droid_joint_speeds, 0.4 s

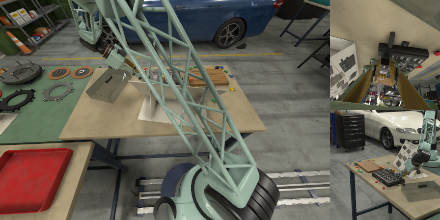R joints -40 47 85 -33 81 145, 710 332 80, 0 -69 -72, 100 0 0, 27. Torso joints 24. Camera 51 206 583, 58 -3 -82, -4 -100 0

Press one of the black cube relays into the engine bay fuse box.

[0.00, -0.02, 0.00, 0.00, 0.02, -0.01, 0.90, 0.000]
